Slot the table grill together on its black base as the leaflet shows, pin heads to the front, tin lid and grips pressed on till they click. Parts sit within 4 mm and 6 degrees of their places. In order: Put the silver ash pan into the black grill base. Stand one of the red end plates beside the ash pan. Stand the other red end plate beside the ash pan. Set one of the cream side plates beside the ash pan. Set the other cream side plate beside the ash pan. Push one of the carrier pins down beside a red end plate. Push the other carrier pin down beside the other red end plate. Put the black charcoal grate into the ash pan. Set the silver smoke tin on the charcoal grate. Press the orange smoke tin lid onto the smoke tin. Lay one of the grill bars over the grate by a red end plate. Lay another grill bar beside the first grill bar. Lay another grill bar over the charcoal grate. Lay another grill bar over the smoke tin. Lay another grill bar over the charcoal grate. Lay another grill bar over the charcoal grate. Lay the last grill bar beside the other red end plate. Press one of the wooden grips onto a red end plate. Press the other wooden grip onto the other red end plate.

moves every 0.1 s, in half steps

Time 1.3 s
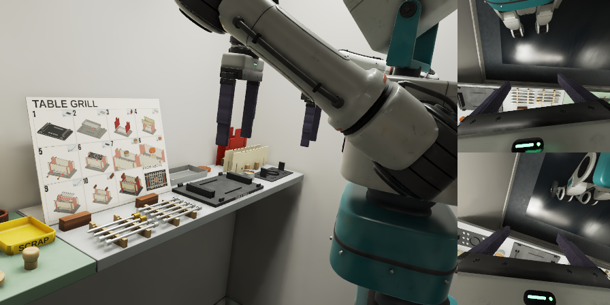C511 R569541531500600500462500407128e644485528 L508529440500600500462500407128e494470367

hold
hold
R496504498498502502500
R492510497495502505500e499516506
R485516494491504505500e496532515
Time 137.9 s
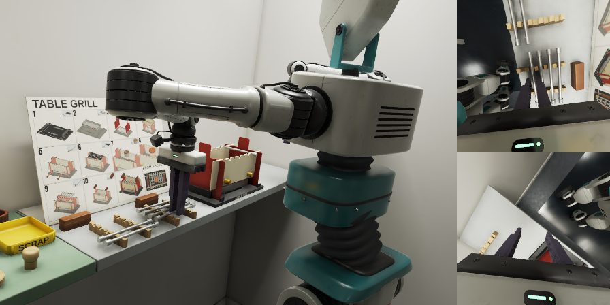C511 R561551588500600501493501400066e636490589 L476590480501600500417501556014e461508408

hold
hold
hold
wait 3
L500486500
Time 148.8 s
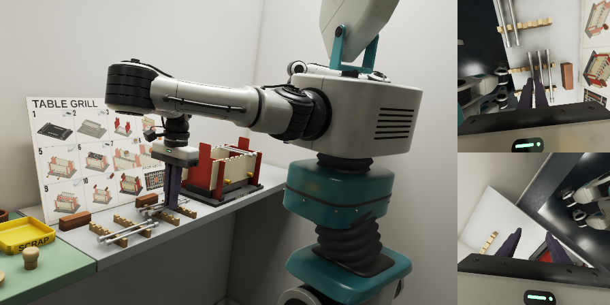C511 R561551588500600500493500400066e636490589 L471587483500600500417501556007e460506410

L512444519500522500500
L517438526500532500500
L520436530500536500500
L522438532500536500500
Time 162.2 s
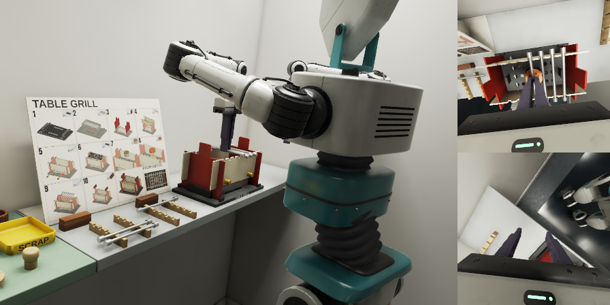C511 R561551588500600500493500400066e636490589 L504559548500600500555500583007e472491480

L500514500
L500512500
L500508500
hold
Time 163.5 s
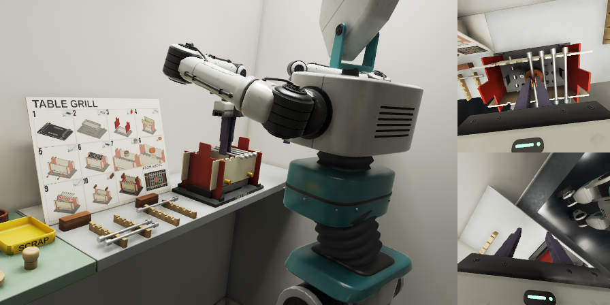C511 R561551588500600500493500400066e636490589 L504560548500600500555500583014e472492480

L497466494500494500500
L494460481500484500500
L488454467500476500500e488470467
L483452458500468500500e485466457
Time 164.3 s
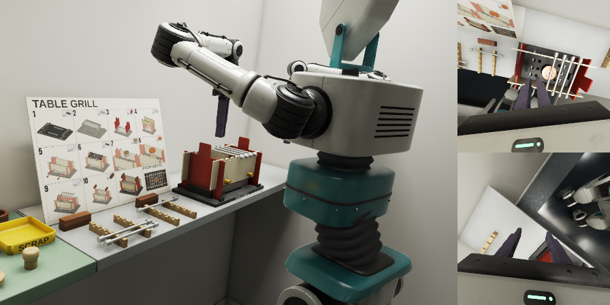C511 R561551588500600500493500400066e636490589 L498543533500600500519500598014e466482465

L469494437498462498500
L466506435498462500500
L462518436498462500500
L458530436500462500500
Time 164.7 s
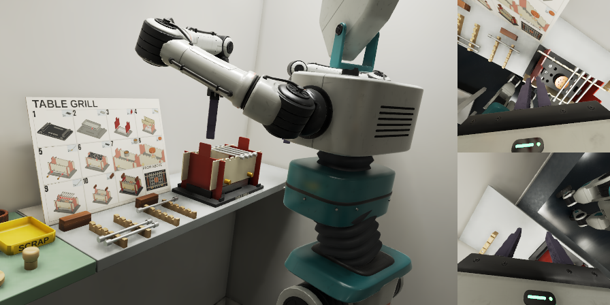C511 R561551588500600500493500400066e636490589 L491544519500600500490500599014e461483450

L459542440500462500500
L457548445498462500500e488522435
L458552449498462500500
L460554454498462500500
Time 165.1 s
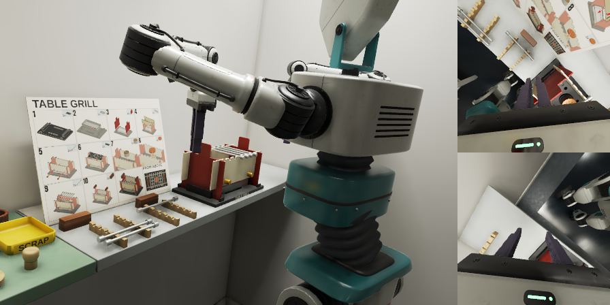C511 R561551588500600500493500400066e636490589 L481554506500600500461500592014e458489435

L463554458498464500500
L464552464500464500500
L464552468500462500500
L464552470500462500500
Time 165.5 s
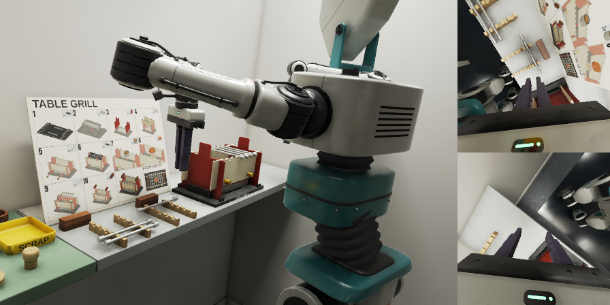C511 R561551588500600500493500400066e636490589 L473566498501600500437500577014e457496424

L462554468500462502500
L456556467500464502500
L458550471500472500500
L467538478500484500500
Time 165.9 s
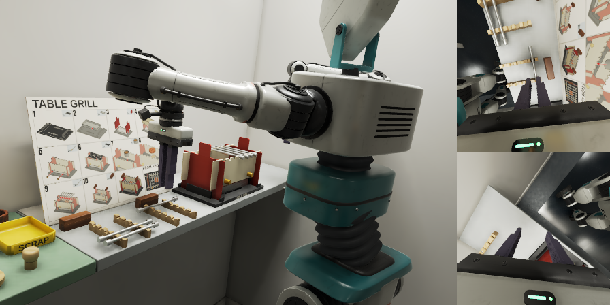C511 R561551588500600500493500400066e636490589 L464578491500600500419500559014e458502417

L480522486
L489508493500498502500e502498498
L496502498e500494504
L500500500500500500500
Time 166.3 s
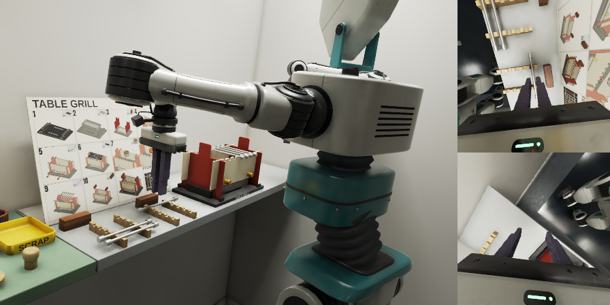C511 R561551588500600501493501400066e636489589 L462581489500600500417500556014e459502415

hold
L500500500
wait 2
L500510502
L502520502
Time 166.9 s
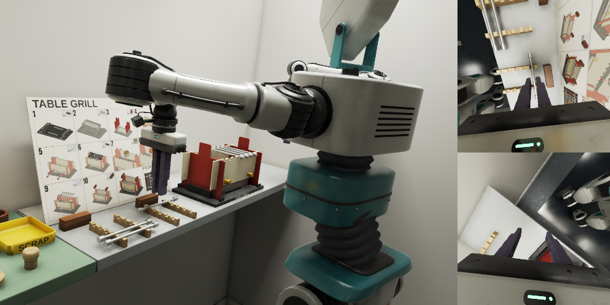C511 R561551588500600501493501400066e636489589 L462582489500600500417500556014e458503415

L502532500
L500538500
L500532500
L500520500
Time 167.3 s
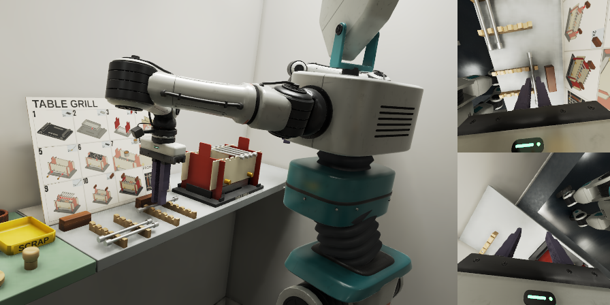C511 R561551588500600501493501400066e636489589 L462589489500600500417500556014e458505416

L500510500
hold
hold
L500500500498500500486
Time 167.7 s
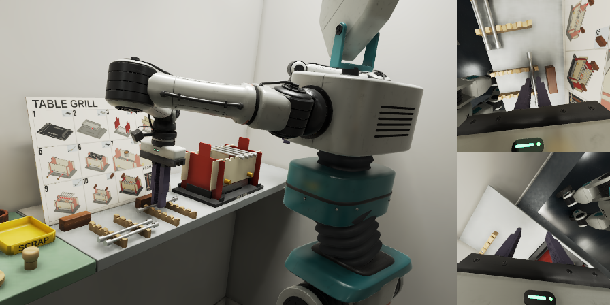C511 R561551588500600501493501400066e636489589 L462590489500600500417500556014e458505416

hold
hold
hold
hold
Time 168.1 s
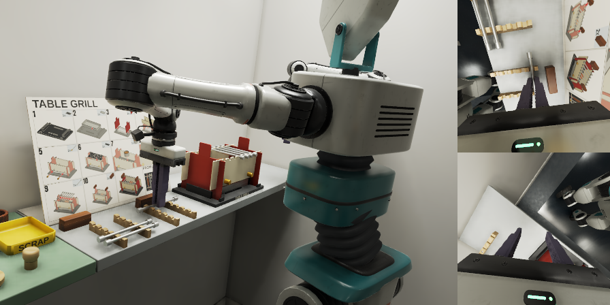C511 R561551588500600501493501400066e636489589 L462590489500600499417500556007e458505417

hold
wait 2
L500486500
L500472502
L507460509502510500500
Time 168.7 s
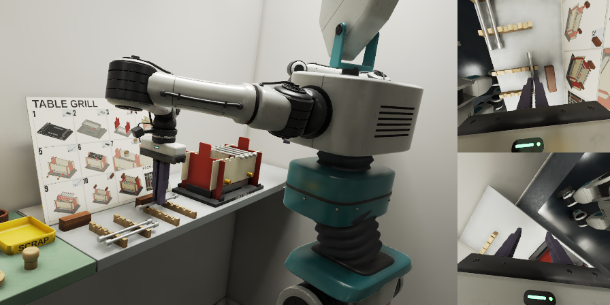C511 R561551588500600500493501400066e636489589 L462587489500600499417500556007e458504417

L512450515500522500500
L519444522500530500500e498474518
L521440526500534500500
L521438528498536500500
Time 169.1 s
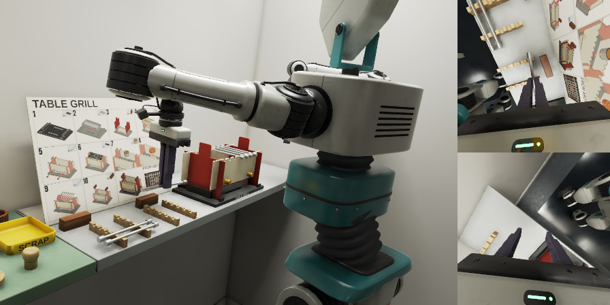C511 R561551588500600501493501400066e636489589 L466576494500600500431500572007e458500420

L522440530500538500500
L524442531500536500500
L526446531500536500500
L526448533500536500500
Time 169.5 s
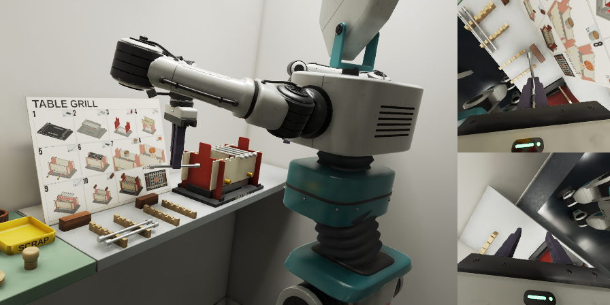C511 R561551588500600501493501400066e636489589 L471563500499600499454500589007e457495427

L526450537500536498500e503472540
L529454541500536498500e505470546
L531456545500538500500e506474550
L536460548500538500500e508474555
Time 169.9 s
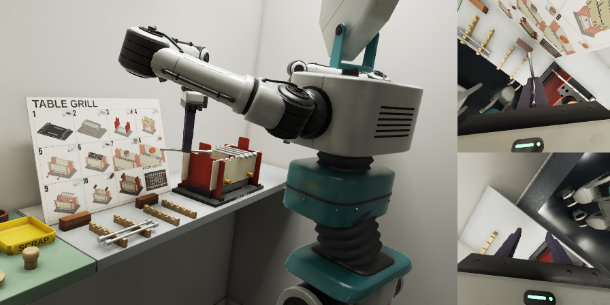C511 R561551588500600501493501400066e636490589 L477553509500600499480501598007e458489437

L538462552500536500500
L538468554502536500500
L539478556502536500500
L541492556500536500500
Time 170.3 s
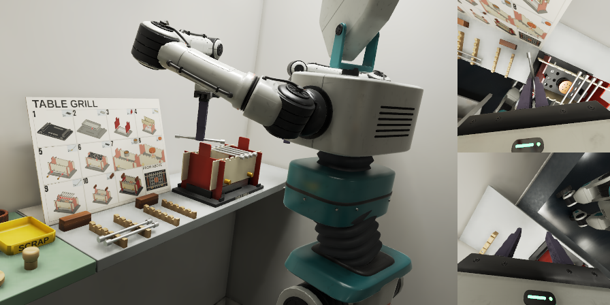C511 R561551588500600501493501400066e636490589 L485546521500600499508501600007e461484451

L541502558500536500500
L539514556502536500500e519500558
L538526554502536500500e518504554
L538534552502536500500e518512554
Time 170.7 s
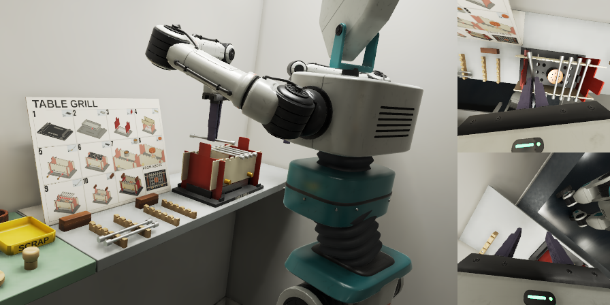C511 R561551588500600501493501400066e636490589 L494548533499600499535501594007e465485465

L536538550502534500500
L527532539502528500500
L517524526502518500500
L510512513502510500500
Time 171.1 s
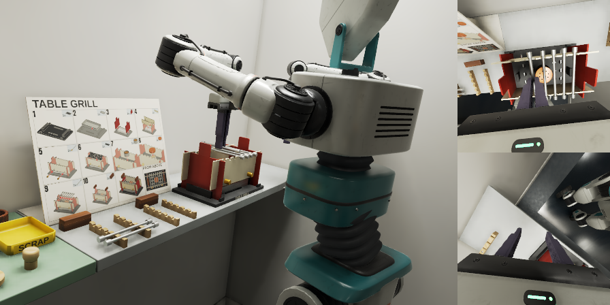C511 R561551588500600501493501400066e636490589 L500556542499600500554501584007e468488474

L503504506
hold
L500500500
hold
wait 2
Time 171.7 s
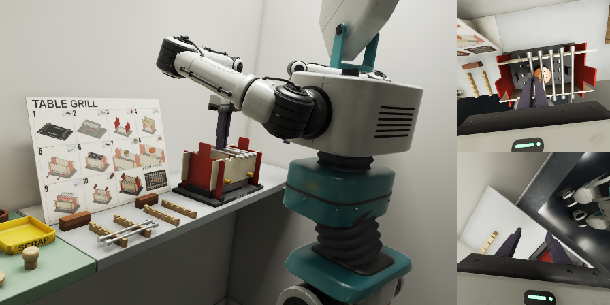C511 R561551588500600500493501400066e636490589 L501556542499600500555500583007e469489475

L500506498
L502514496
L502518498
L500516500
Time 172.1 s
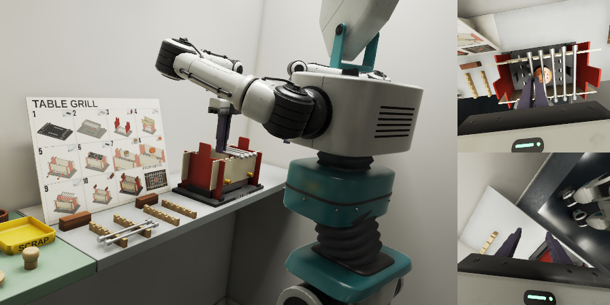C511 R561551588500600500493501400066e636490589 L501559542499600500555500583007e468490474

L500514500
L500512500
hold
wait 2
L500500500500500500510
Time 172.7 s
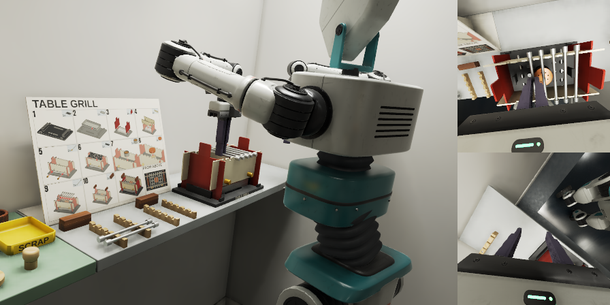C511 R561551588500600500493501400066e636490589 L501561542499600500555500583007e468491475

L500500500500500500507
hold
hold
L500492500
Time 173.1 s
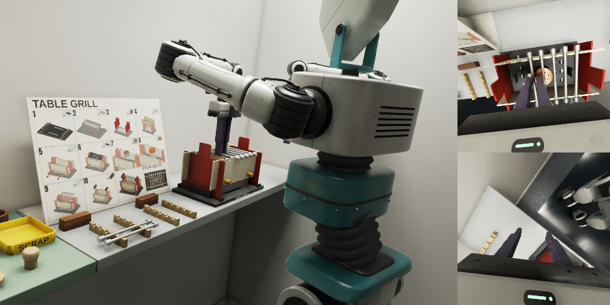C511 R561551588500600500493501400066e636490589 L501561542500600500555500583014e468491475

L500478500
L497462490500496500500e501476488
L489448475500488500500
L479446454500478500500
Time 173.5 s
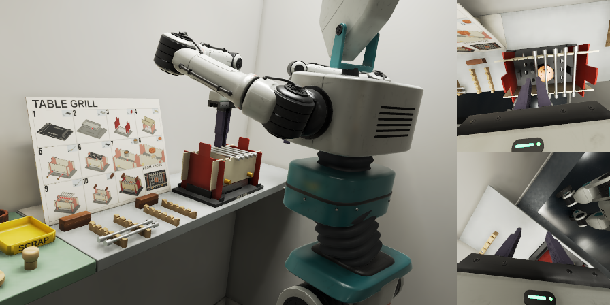C511 R561551588500600500493500400066e636490589 L499552538499600500550500587014e468487472

L472452435500470500500
L467464423500464500500
L464480418498462498500e476490416
L462496414498462498500e478498412
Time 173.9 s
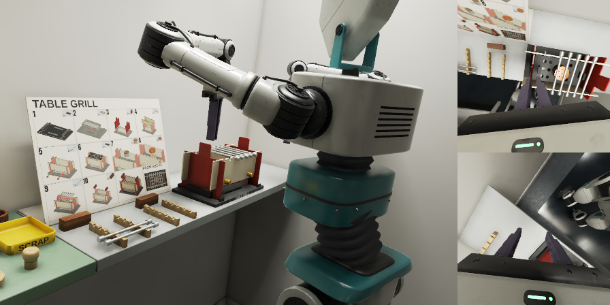C511 R561551588500600500493500400066e636490589 L492545521500600501525499597014e462484455

L462510412498462500500e479510410
L460522412498462500500e483520407
L459532410498462498500e489528405
L461536410498462498500
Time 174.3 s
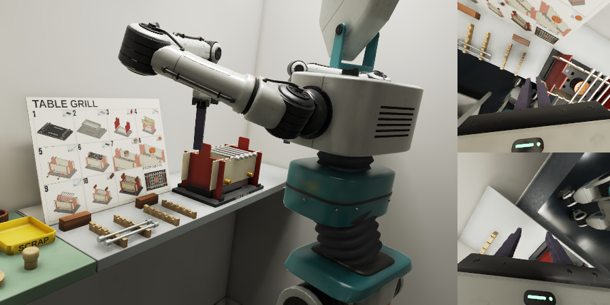C511 R561551588500600500493500400066e636490589 L483551502500600501496499600014e458488434

L462538412498462500500
L464538414498464500500
L464538414498464500500
L464540416498462500500
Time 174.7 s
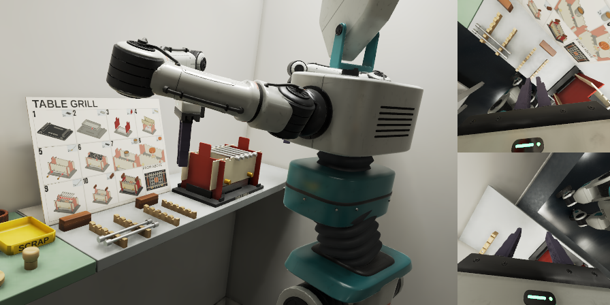C511 R561551588500600500493500400066e636490589 L475559483500600501468499595014e460498412

L464542416498462500500
L464542416498462500500
L462542416498462500500
L462544416498464500500
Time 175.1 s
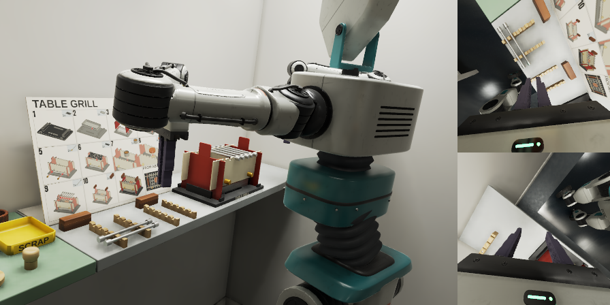C511 R561551588500600500493500400066e636490589 L467569464501600500442500582014e469508392

L462544416498464500500
L464544416498462500500e563540434
L464544418498462502500e564540442
L470538431500470502500
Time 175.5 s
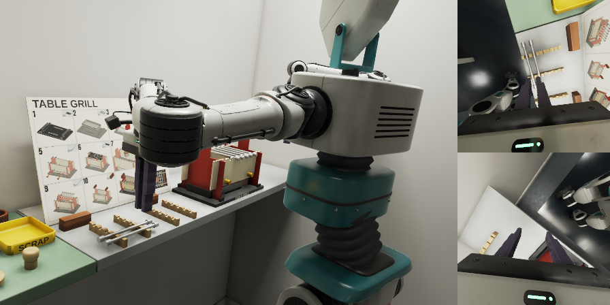C511 R561551588500600500493500400066e636490589 L459578446500600500422500563014e483517377

L478526452500480500500
L487514473498488500500
L495506489
L498502496
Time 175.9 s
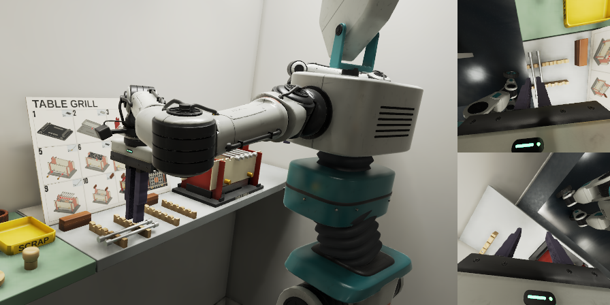C511 R561551588500600500493500400066e636490589 L457581441501600500417500556014e488519373

L500500498
hold
L500500500
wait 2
L500510502500498500500
L500520502
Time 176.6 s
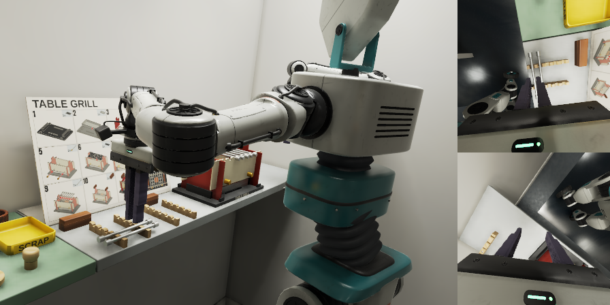C511 R561551588500600501493501400066e636490589 L457582441500600500417500556014e488519373

L500532500
L500538500500500502500
L500530502
L500520502
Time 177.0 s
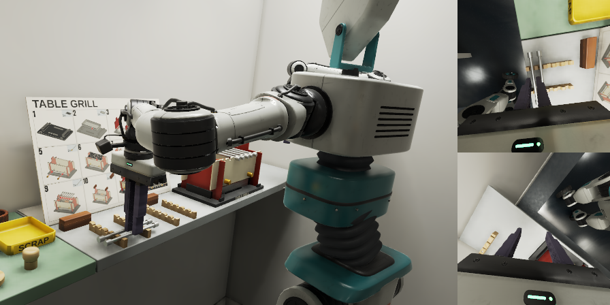C511 R561551588500600501493501400066e636490589 L457589441500600500417500556014e488518373

L500510500
hold
hold
L500500500500500500486
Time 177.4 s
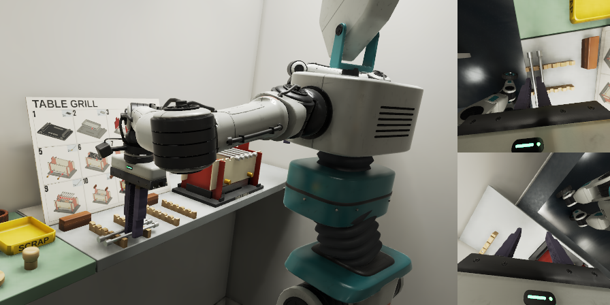C511 R561551588500600501493501400066e636490589 L457590441500600500417500556014e488518373

hold
hold
hold
hold
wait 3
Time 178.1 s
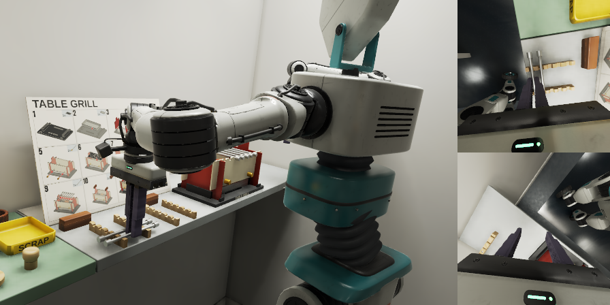C511 R561551588500600500493501400066e636490589 L457590441500600500417500556007e488518373

L500486500e504510498
L502474502
L506464513500508500500
L513458527500518500500
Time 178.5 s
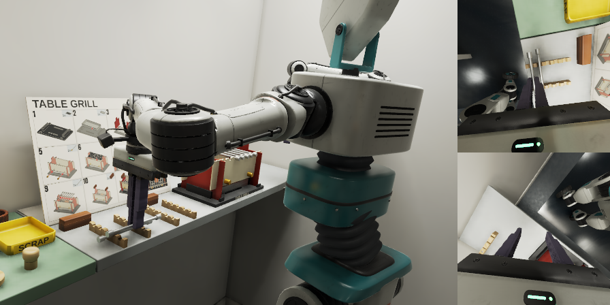C511 R561551588500600501493501400066e636490589 L458584443499600500419500559007e488519374

L521450542500528500500
L526444553500534500500
L529440559500536498500
L529440559500536498500
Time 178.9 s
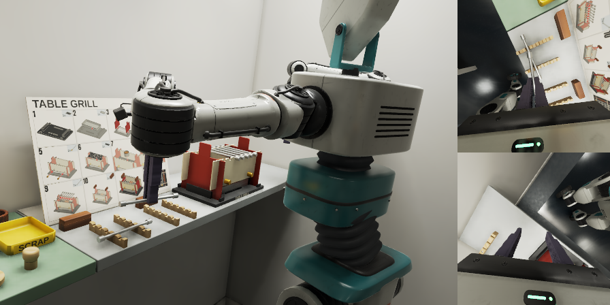C511 R561551588500600501493501400066e636490589 L464572455500600500437500578007e479515380

L529442561500536500500
L532442567500536500500
L535444572500536498500
L537446578502534498500
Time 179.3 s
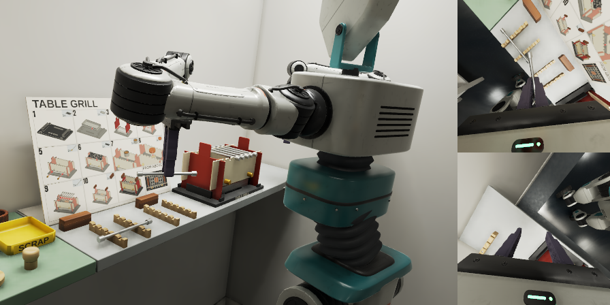C511 R561551588500600501493501400066e636490589 L471559470500600499460501592007e468506394

L538450582502532500500e461440583
L538454586502532500500e468436590
L540460588502530500500e475444598
L543466590500530498500
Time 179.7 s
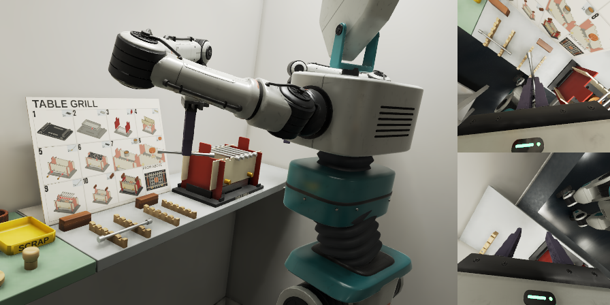C511 R561551588500600501493501400066e636489589 L480550488499600499483500599007e460494414

L541468590502534500500
L538472588502536500500
L536478582502536500500
L533482579502536500500e510474583
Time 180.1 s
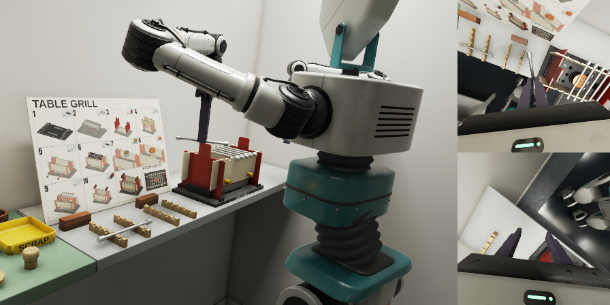C511 R561551588500600501493501400066e636490589 L488544507500600499510501599007e459486436

L531490575502536500500e513480577
L529498573502534500500e515488577
L524512572502534500500
L522524572502536500500
